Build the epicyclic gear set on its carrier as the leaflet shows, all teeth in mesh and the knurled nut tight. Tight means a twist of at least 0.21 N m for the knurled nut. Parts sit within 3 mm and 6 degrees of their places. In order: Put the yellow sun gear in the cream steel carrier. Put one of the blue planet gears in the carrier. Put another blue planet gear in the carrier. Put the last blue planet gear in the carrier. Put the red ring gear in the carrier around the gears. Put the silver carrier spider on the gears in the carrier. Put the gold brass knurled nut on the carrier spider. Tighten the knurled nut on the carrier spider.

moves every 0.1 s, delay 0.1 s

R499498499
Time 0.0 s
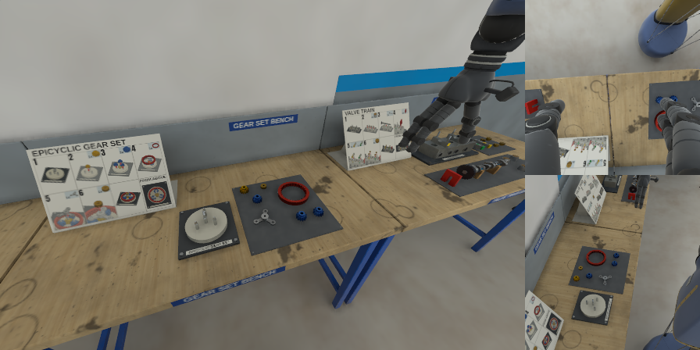C538 R622566375500600500402500482152t500408677i515590678m485590678e654464269 E490537

B500500504
B500500515
B500500529
R498499499 B500500542
B500500553
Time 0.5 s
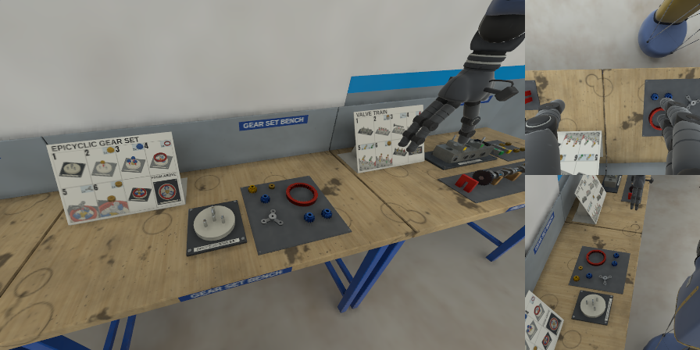C538 R621566375500600500402500482152t500408677i515590678m485590678e653464269 E490537

B500500562
B500500569
B500500572
B500500572
B500500568
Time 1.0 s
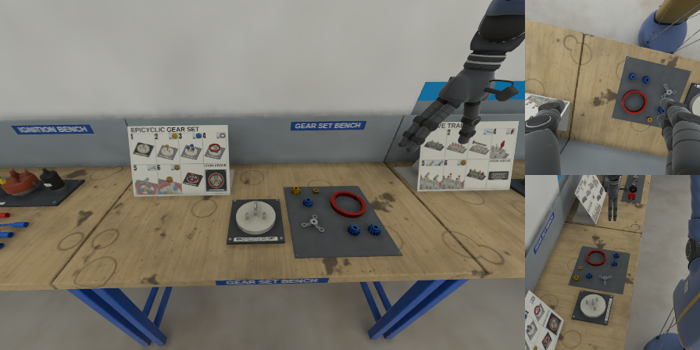C538 R622566375500600500402500482152t500408677i515590678m485590678e655464264 E490537

B500500561
B500500552
B500500540
B500500526
B500500512
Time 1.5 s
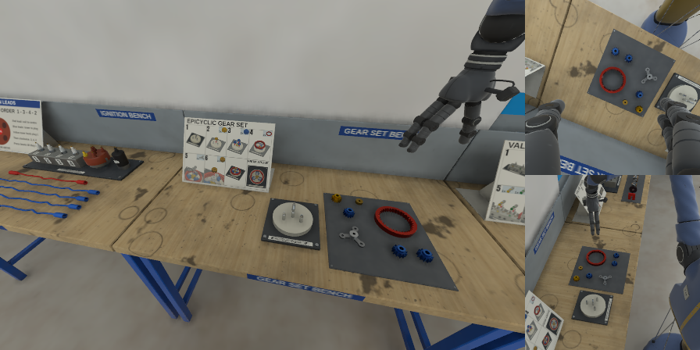C538 R622566374501600500402500482152t500408677i515590678m485590678e654463267 E490537

hold
hold
hold
hold
B500500500 E493500
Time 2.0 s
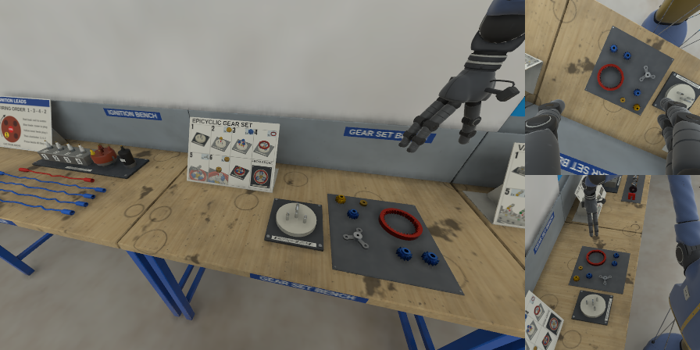C538 R622566375500600500402500482152t500408677i515590678m485590678e653464269 E490537

E471500
E442500
E421500
E421500
E443500
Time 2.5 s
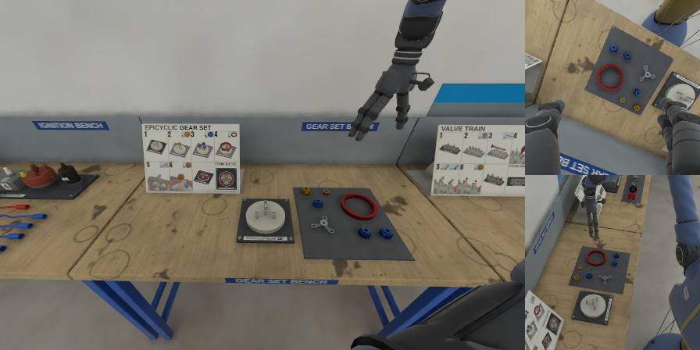C538 R583566400500600500409500459152t500408677i515590678m485590678e639464304 E476537

hold
hold
hold
hold
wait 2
R497501499t500502500i500498500m500498500
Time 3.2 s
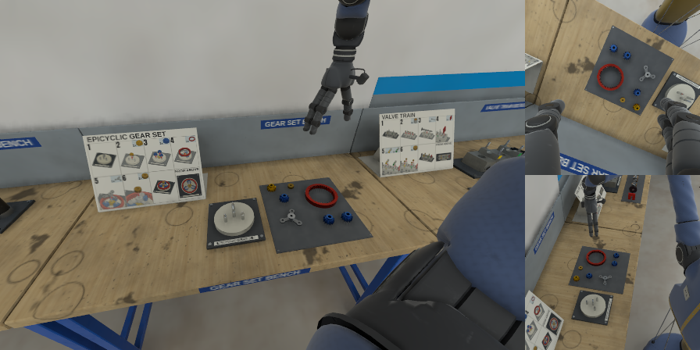C538 R556566410500600500416500445152t500408677i515590678m485590678e626464324 E467537

R494503499500499500500t500511500i500489500m500489500
R490506500t500512500i500488500m500488500
R487509501500498500500t500510499i500489499m500489499
R483512501500498500500t500508499i500490499m500490499
R480514501500498500500t500506500i500489500m500489500
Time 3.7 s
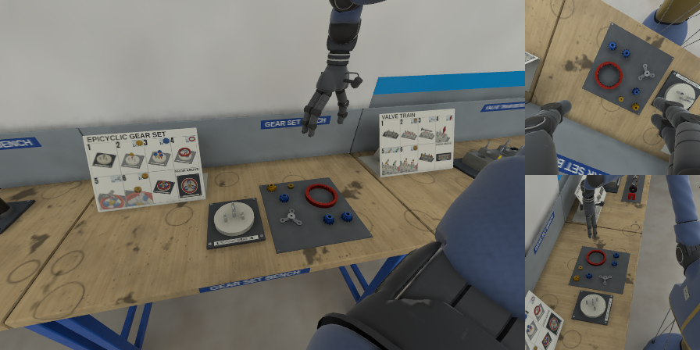C538 R552570411500600500417500444134t500421677i515577678m485577678e624464328 E467537

R478516502501497500500t500506500i500488500m500488500
R477518503501497501500t500507500i500488500m500488500
R477518502500497501500t500507500i500488500m500488500
R477517502500497501500t500508500i500488500m500488500
R476517503501497501500t500508500i500488500m500488500
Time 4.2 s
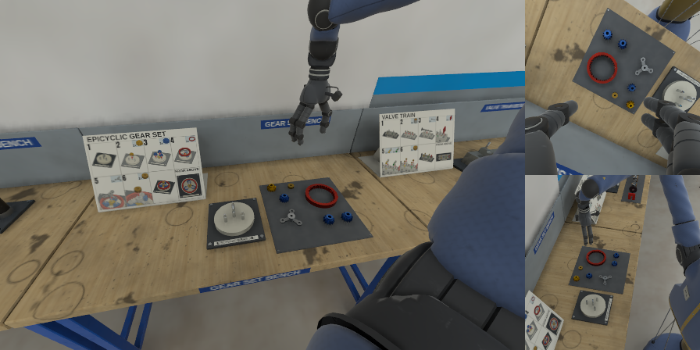C538 R539581413501600500421500439103t500432677i515558678m485558678e616466339 E467537

R476517503501497501500t500509500i500488500m500488500
R476518502501497500500t500510500i500488500m500488500
R477518502500497500500t500510500i500488500m500488500
R477518502500497501500t500509500i500495500m500495500
R478519503501497501500t500511500i500495500m500495500
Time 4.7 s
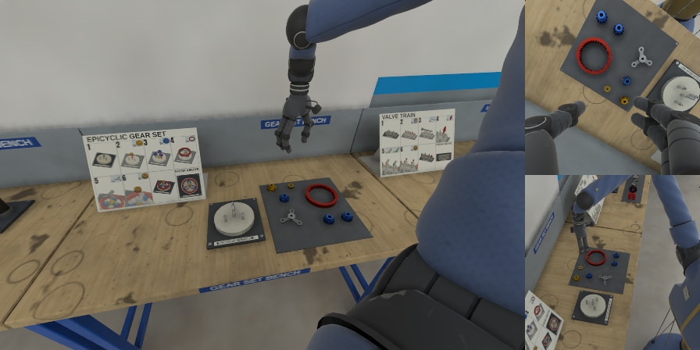C538 R527591415501600500424501435074t500445677i515541678m485541678e608467347 E467537

R480521502501497501500t500512500i500496500m500496500
R482523501500497501500t500512500
R483524502500497501500t500502500i500497500m500497500
R485525502501497501500t500509498i500491498m500491498
R488526501501497501500t500503500i500498500m500498500
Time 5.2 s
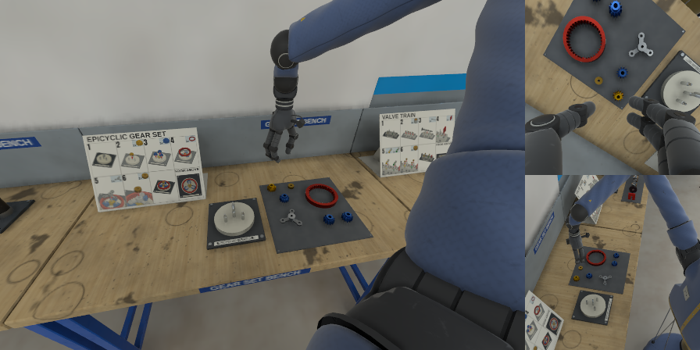C538 R516605417501600500428500430053t500460677i515535678m485535678e597472359 E467537

R490526500501497500500t500510498i500494499m500494499
R492527499500497500500t500499501i500504501m500504501
R494528499500497501500
R497527499501498501500
R499524499
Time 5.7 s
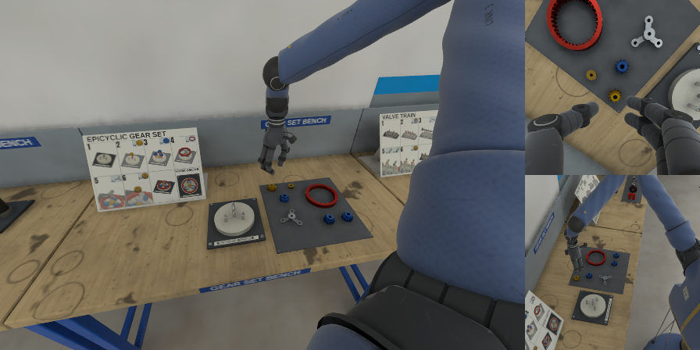C538 R512620418501600500432500427046t500465676i515533678m485533678e593477366 E467537

R499519498
R499515498
R500511498500499500500
R500506499
R500502499
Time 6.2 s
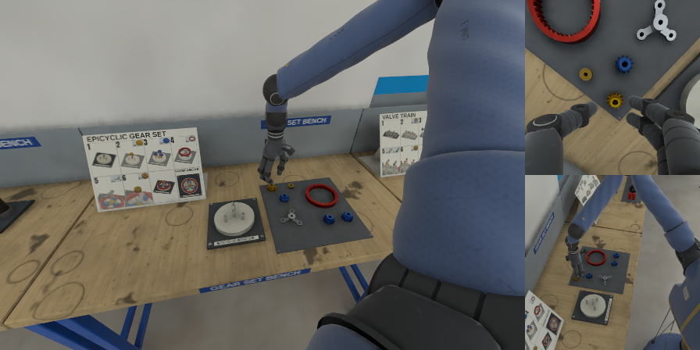C538 R511631418501600500433500426049t500463677i515535678m485535678e590482370 E467537

hold
hold
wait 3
R499498498
R499497497
hold
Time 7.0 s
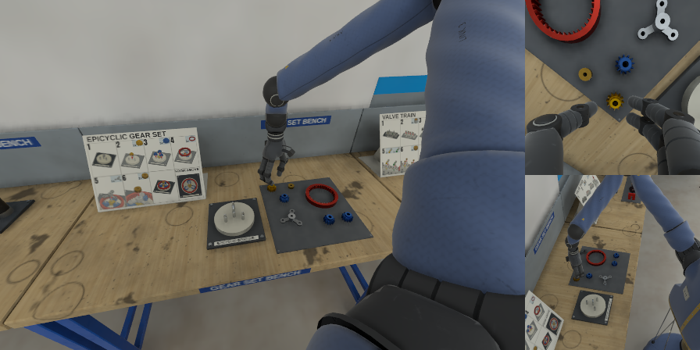C538 R511631418500600500433500426049t500463677i515535678m485535678e590483371 E467537

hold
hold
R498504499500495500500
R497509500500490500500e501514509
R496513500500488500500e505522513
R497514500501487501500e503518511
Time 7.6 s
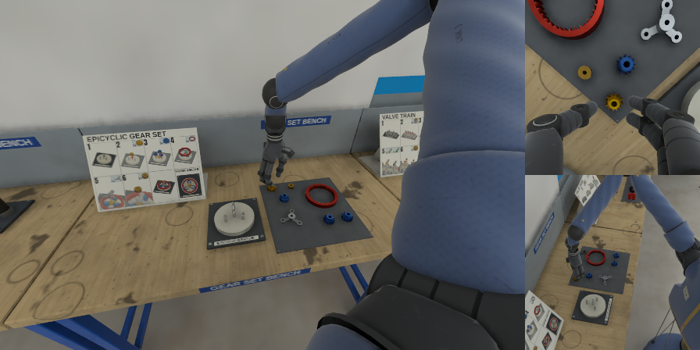C538 R510633418501600500439500421049t500463677i515535678m485535678e590485372 E467537

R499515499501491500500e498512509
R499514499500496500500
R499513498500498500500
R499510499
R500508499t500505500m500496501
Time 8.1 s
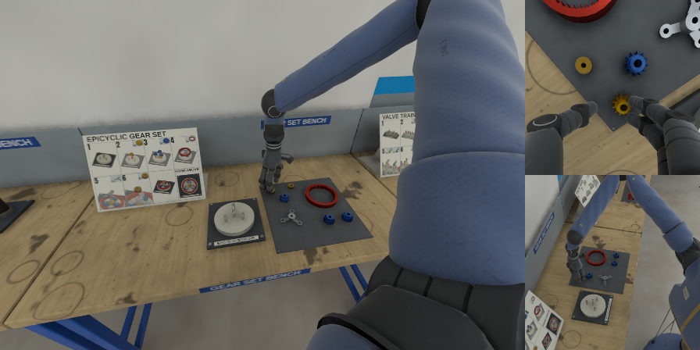C538 R509642418500600500451500413049t500463677i515535677m485534678e589491376 E467537

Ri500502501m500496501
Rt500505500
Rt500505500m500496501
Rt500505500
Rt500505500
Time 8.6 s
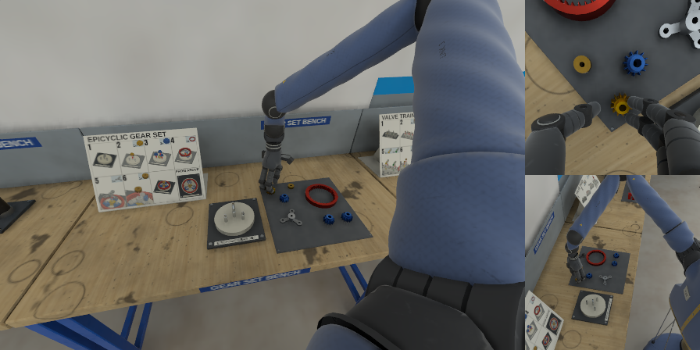C538 R509642419499600499451498413040t500470677i515534677m485533678e590492378 E467537

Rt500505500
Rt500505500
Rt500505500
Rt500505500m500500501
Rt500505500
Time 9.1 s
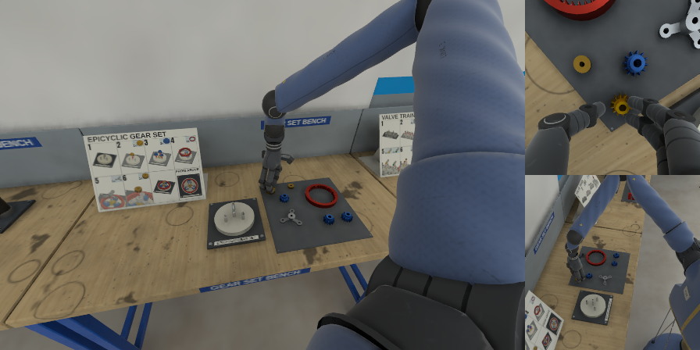C538 R509642419499600498451498413033t500477677i515534677m485533678e590492378 E467537

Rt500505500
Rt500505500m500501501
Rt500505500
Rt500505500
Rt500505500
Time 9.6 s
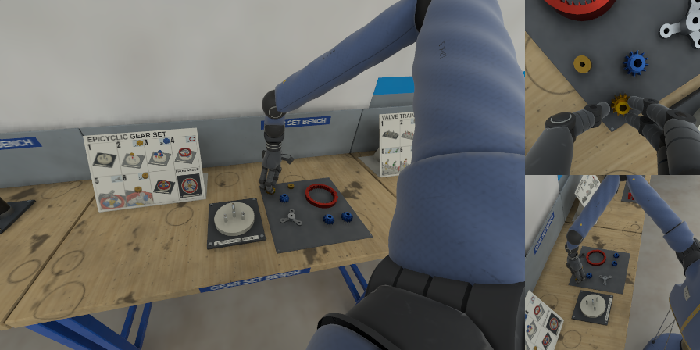C538 R509642419499600498451498413027t500485677i515534677m485534677e590492377 E467537

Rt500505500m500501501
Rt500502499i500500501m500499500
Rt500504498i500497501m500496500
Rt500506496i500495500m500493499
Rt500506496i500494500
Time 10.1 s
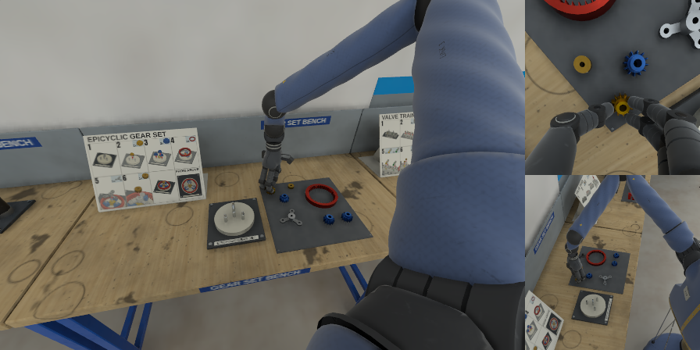C538 R509642419499600498451498413020t500491676i515534676m485533677e589492377 E467537

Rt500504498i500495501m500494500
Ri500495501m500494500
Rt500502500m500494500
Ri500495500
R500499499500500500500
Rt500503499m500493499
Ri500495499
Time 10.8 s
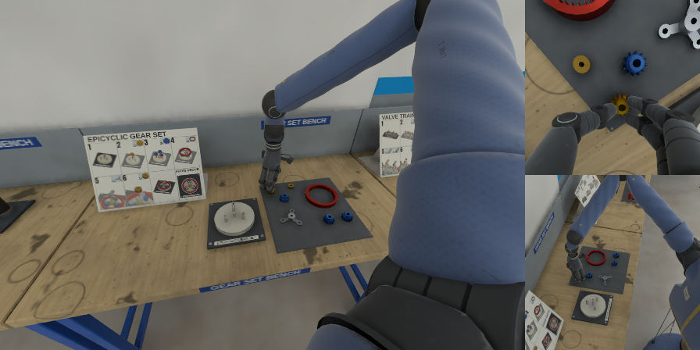C538 R509642418499600497451497413014t500495674i515532677m485531677e590491377 E467537

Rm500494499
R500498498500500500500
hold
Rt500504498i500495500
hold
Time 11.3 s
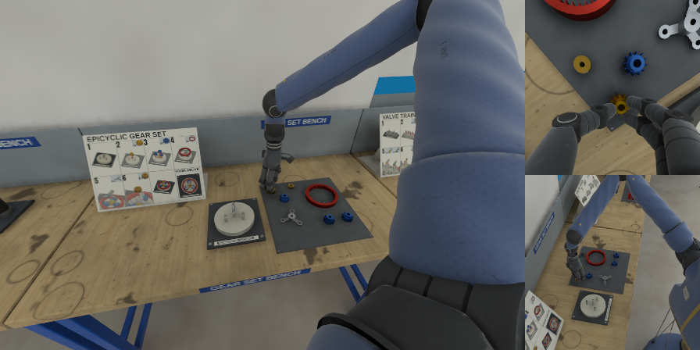C538 R509642418499600497451497413014t500495674i515532677m485530677e590491376 E467537

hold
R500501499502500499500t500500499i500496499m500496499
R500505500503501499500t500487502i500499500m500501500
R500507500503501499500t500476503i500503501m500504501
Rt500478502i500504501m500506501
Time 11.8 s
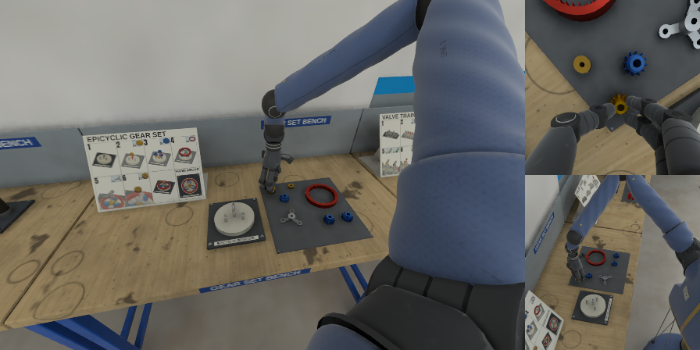C538 R509642418499600499451499413016t500492674i515531677m485529677e589491377 E467537

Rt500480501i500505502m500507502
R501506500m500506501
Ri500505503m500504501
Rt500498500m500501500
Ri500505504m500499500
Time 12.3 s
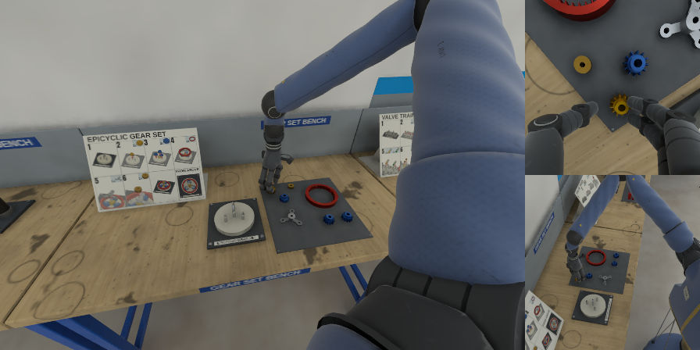C538 R509642419500600498451499413049t500464677i515533676m485537679e589491377 E467537

Ri500506505
hold
Ri500507505
R500503499i500508504
R500498499
R500491499i500508503
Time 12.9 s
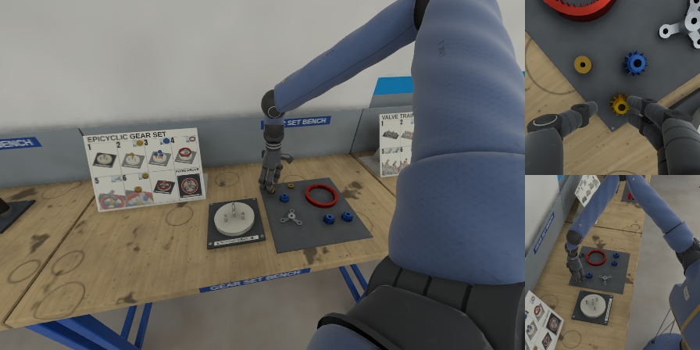C538 R509642419500600498451499413049t500464677i515534679m485536678e589491377 E467537

R500482498i500505501
R500478498i500498498
R500482498i500495498
R500490499i500495498
R499496499
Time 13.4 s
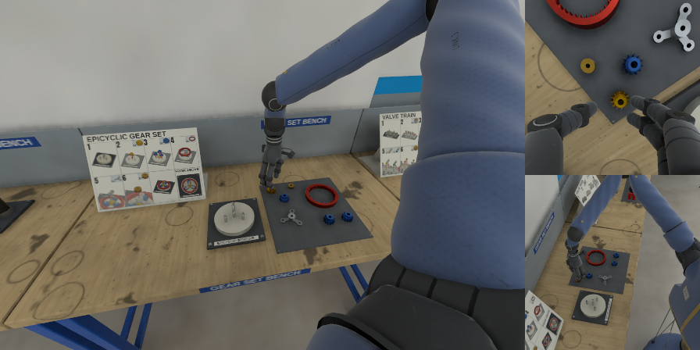C538 R510634418500600500451500413050t500464677i515537679m485536678e591487373 E467537

hold
hold
hold
R499503494500503500500
R498510491500505500500
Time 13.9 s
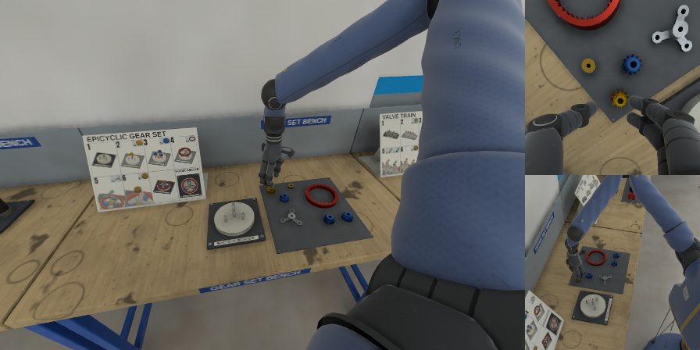C538 R509634418500600500451500413050t500464677i515535679m485536678e591486373 E467537

R498516491500505500500
R498518493500504500500
R499517496
R500512498
R500506498
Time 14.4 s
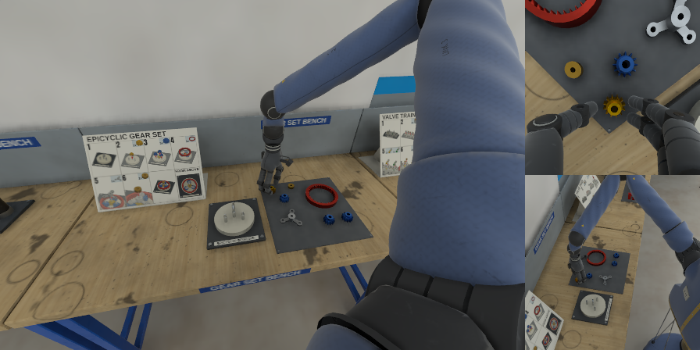C538 R509642415500600500444500417050t500464677i515535679m485536678e589491376 E467537

hold
hold
R500498499t500505500i500495500m500495500
Ri500494500m500494500
Rt500506500i500494500m500494500
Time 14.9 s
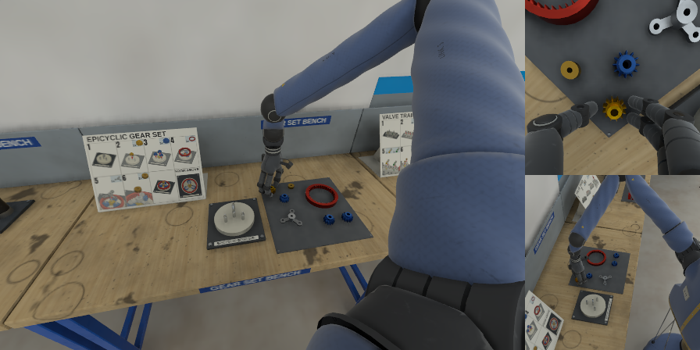C538 R509644415500600500444500417045t500466677i515533679m485533678e589492377 E467537

Rt500505500i500494500m500494500
Rt500505500i500494500m500494500
Rt500505500i500494500m500494500
Rt500501500i500498500m500499500
Rt500504499i500497499m500497499
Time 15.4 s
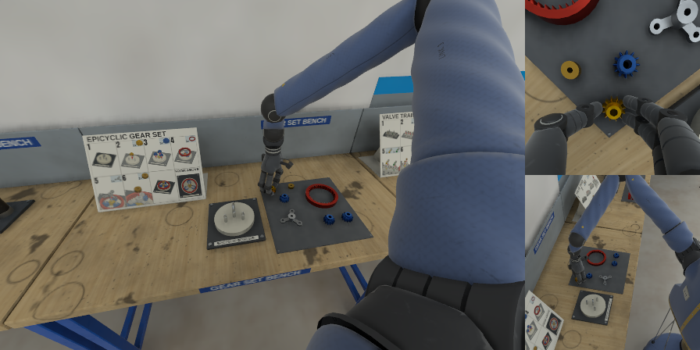C538 R509644415500600500444500417032t500472677i515526679m485527679e589492377 E467537

Rt500508497i500494497m500494497
Rt500511496i500492497m500492497
hold
Ri500492498
Rt500507498i500494499m500495499
hold
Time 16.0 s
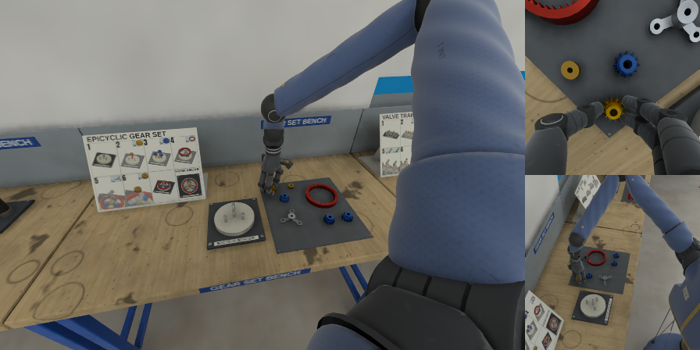C538 R509644415500600500444500417030t500473676i515525678m485525678e589492377 E467537

hold
R499490499
R499481498
R496470494501502500500
R491463489501504500500
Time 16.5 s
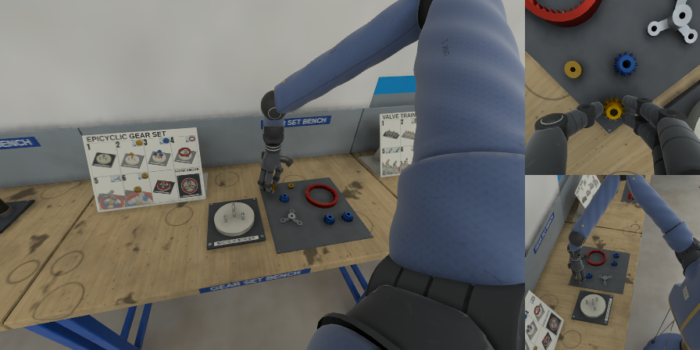C538 R509639414500600500444500417030t500473676i515526678m485526678e591488374 E467537

R483462480500506500500
R476466471499507499500t500508497i500492497m500493498
R472472467499507499500t500509497m500492498e494496500
R470479464499507500500t500510497i500491497e496507506
R469488462500506500500i500492498e488503507
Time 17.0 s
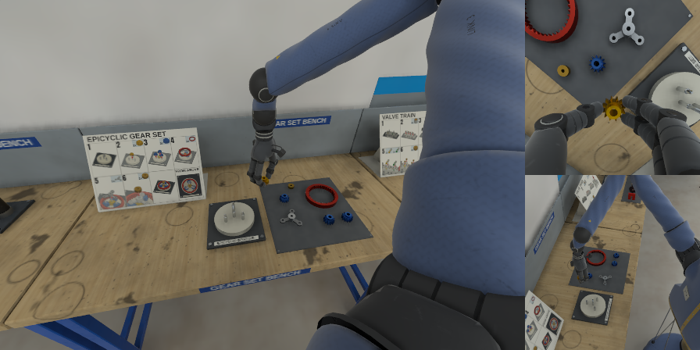C538 R499623403500600501436501423030t500473676i515525678m485525678e589481371 E467537

R467494461500506500500e482506510
R466496461499507500500e481511514
R469498462499507500500e478506512
R473499467499505500500e479505510
R478499473e488515513
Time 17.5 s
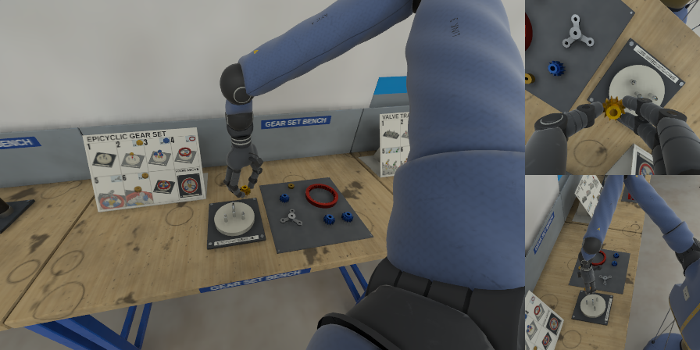C538 R480620381501600501426501433030t500473676i515525678m485525678e576483376 E467537

R486501482499501501500e495516512
R493503490t500507498i500494498m500495498e497509507
R497502495
Rm500495499
hold
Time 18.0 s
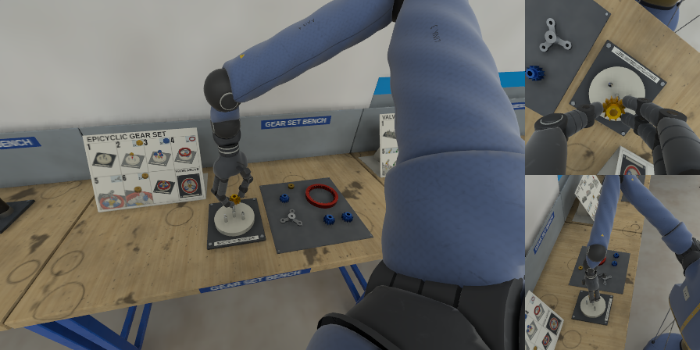C538 R475621374500600500425500434030t500473676i515525678m485526678e573486379 E467537

hold
hold
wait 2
R499499498
R497499497
R496499496
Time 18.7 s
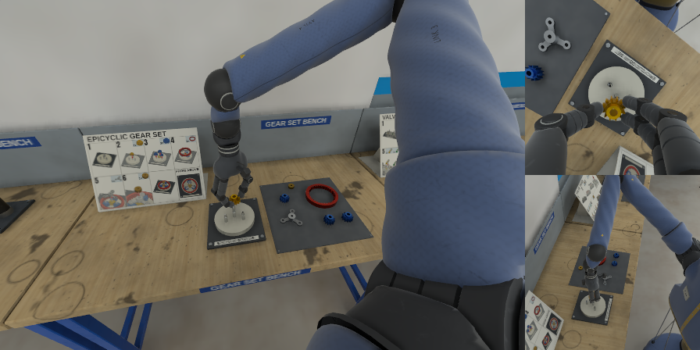C538 R474621374500600500425500434030t500473676i515525678m485526678e573486379 E467537

R496499495501501500500
R497501496
R498502498
R500503499
R500504498
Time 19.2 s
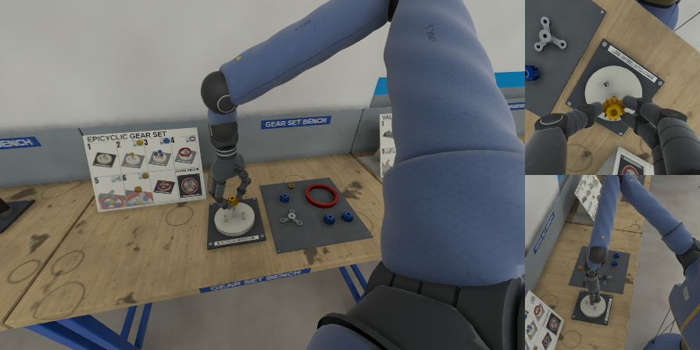C538 R473622373500600501424501435030t500473676i515525678m485526678e571487380 E467537

R500504498
R500504499
R500504499
R500504498
R500504498
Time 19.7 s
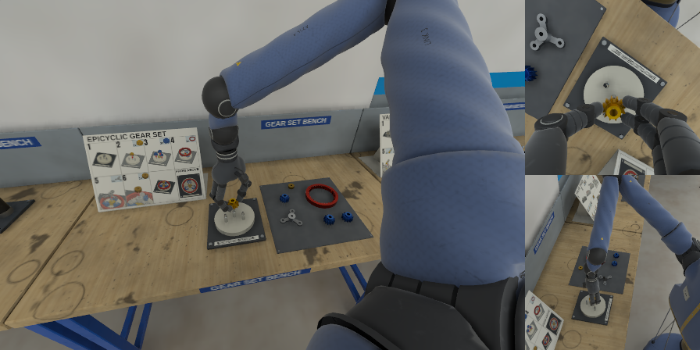C538 R473625373500600501424500435030t500473676i515525678m485526678e570488380 E467537

R500504499
R500504499
R499504498
R499503498
R499503499
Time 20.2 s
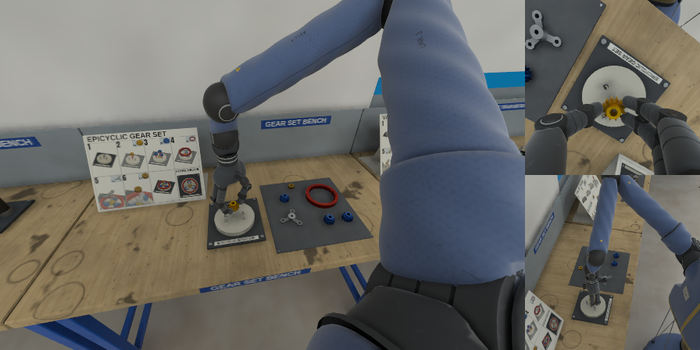C538 R473628373500600501424500435030t500473676i515525678m485526678e569489382 E467537

R500504499
R500504498
R500504498
R499504498
R499504499e501509504
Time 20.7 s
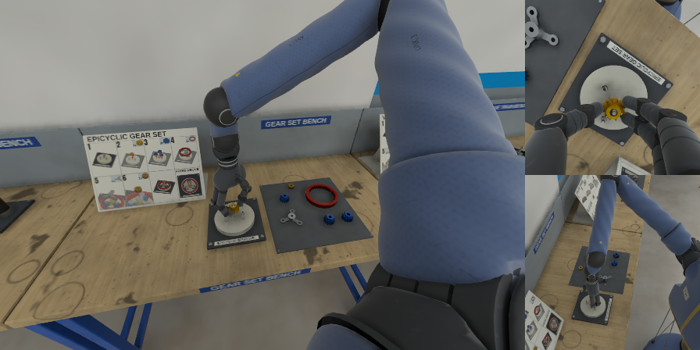C538 R473631373500600501424500435030t500473676i515525678m485526678e568491382 E467537

R500504499
R500504499
R500503499500500500500
R500504499
R500504499
